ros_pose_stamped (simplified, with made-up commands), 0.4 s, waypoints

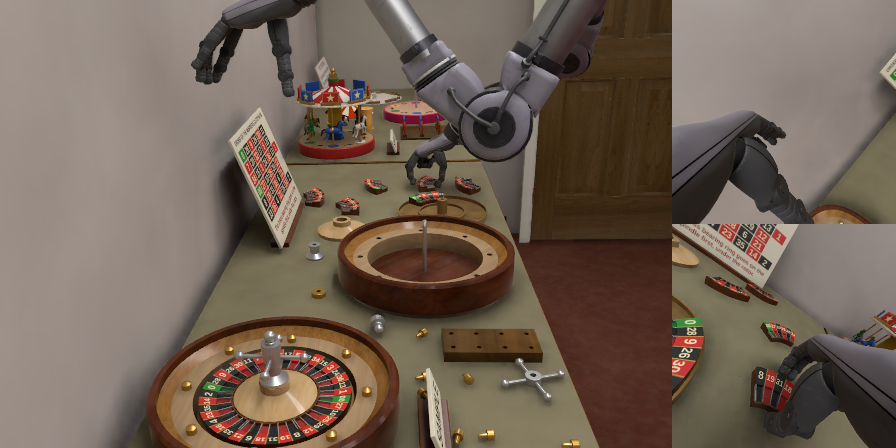R 463 -508 19, 10 1 -100, 99 3 10, 54, tips 15 12 124, 24 81 126, 5 81 126, -11 40 66, -27 37 59. L 532 328 438, 15 13 -98, -99 -3 -16, 96, tips 15 12 123, 26 -105 124, 5 -106 125, -16 -106 122, -40 -102 103. Base. Camera 98 1152 592, 33 -86 -38, -94 -34 -5
right_pose: {position: {x: 0.4631, y: -0.5077, z: 0.0186}, orientation: {x: 0.694, y: 0.719, z: 0.036, w: 0.034}}
right_gripper: {position: 0.0539}
right_thumb: {thumb_x: 0.0151, thumb_y: 0.0122, thumb_z: 0.1243}
right_index: {index_x: 0.0236, index_y: 0.0809, index_z: 0.1255}
right_middle: {middle_x: 0.0050, middle_y: 0.0813, middle_z: 0.1257}
right_ring: {ring_x: -0.0113, ring_y: 0.0402, ring_z: 0.0658}
right_little: {little_x: -0.0270, little_y: 0.0375, little_z: 0.0595}
left_pose: {position: {x: 0.5323, y: 0.3284, z: 0.4378}, orientation: {x: -0.717, y: 0.690, z: -0.009, w: 0.100}}
left_gripper: {position: 0.0960}
left_thumb: {thumb_x: 0.0150, thumb_y: 0.0120, thumb_z: 0.1231}
left_index: {index_x: 0.0259, index_y: -0.1054, index_z: 0.1244}
left_middle: {middle_x: 0.0050, middle_y: -0.1062, middle_z: 0.1253}
left_ring: {ring_x: -0.0161, ring_y: -0.1063, ring_z: 0.1217}
left_little: {little_x: -0.0397, little_y: -0.1020, little_z: 0.1032}
base: {forward: 0.0000, left: 0.0000, turn_left: 0.000}

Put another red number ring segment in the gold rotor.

right_pose: {position: {x: 0.4630, y: -0.5077, z: 0.0186}, orientation: {x: 0.694, y: 0.718, z: 0.035, w: 0.033}}
right_gripper: {position: 0.0384}
right_thumb: {thumb_x: 0.0151, thumb_y: 0.0197, thumb_z: 0.1243}
right_index: {index_x: 0.0232, index_y: 0.0723, index_z: 0.1255}
right_middle: {middle_x: 0.0050, middle_y: 0.0715, middle_z: 0.1257}
right_ring: {ring_x: -0.0114, ring_y: 0.0399, ring_z: 0.0655}
left_pose: {position: {x: 0.5323, y: 0.3284, z: 0.4378}, orientation: {x: -0.716, y: 0.691, z: -0.008, w: 0.097}}
left_thumb: {thumb_x: 0.0150, thumb_y: 0.0119, thumb_z: 0.1231}
base: {forward: 0.0002, left: 0.0004, turn_left: -0.001}
